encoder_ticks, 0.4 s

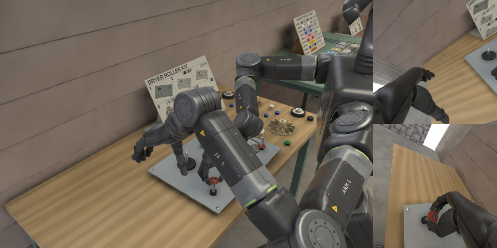R joints 86 -1 -104 103 44 -69 86, 362 166 89, 0 3 -100, 86 52 1, 25, tips 16 26 124, 24 65 125, 6 66 125, -10 43 56, -22 42 50. L joints 59 73 -29 109 81 -86 14, 438 380 304, 0 0 -100, -97 25 0, 96, tips 15 12 123, 21 -106 124, 4 -106 125, -13 -107 122, -28 -104 102. Torso joints 358. Base. Camera 183 909 774, 30 -80 -52, -94 -34 -1
3031,2038,864,3221,2550,1262,3030,25,16,26,124,24,65,125,6,66,125,-10,43,56,-22,42,50,2721,2879,1718,3284,2974,1067,2211,96,15,12,123,21,-106,124,4,-106,125,-13,-107,122,-28,-104,102,358,0,0,2048

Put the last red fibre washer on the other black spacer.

3028,2034,850,3214,2542,1273,3038,10,18,41,120,22,57,122,6,58,122,-10,44,56,-21,41,51,2720,2880,1718,3284,2974,1068,2211,96,15,12,123,21,-106,124,4,-106,125,-13,-107,122,-28,-104,102,359,0,0,2048
